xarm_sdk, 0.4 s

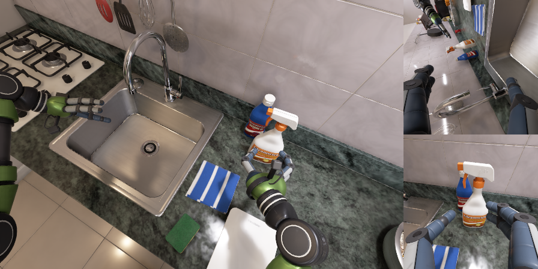R 738 -109 211, 93 14 -35, 20 -97 13, 55, tips 0 -37 145, 12 36 146, -12 36 146. L 620 391 199, 48 -84 -26, 17 38 -91, 126, tips 0 75 145, 12 -74 147, -12 -74 147. Camera 427 -45 694, 49 22 -85, 48 -87 5
right.set_servo_cartesian([737.5, -109.4, 211.4, 159.3, -68.3, 31.0])
right.set_gripper_position(370)
right.move_thumb(0.0, -36.5, 145.1)
right.move_index(11.5, 35.5, 146.3)
right.move_middle(-11.5, 35.5, 146.3)
left.set_servo_cartesian([619.9, 391.3, 199.3, -106.1, 19.3, -155.6])
left.set_gripper_position(850)
left.move_thumb(0.0, 75.2, 145.4)
left.move_index(11.5, -74.1, 146.5)
left.move_middle(-11.5, -74.0, 146.5)

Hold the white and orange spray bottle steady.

right.set_servo_cartesian([812.1, -119.8, 194.2, 159.2, -68.3, 31.0])
right.set_gripper_position(371)
right.move_thumb(0.0, -37.3, 144.8)
right.move_index(11.5, 35.5, 146.4)
right.move_middle(-11.5, 35.5, 146.4)
left.set_servo_cartesian([620.4, 391.2, 198.8, -106.0, 19.3, -155.6])
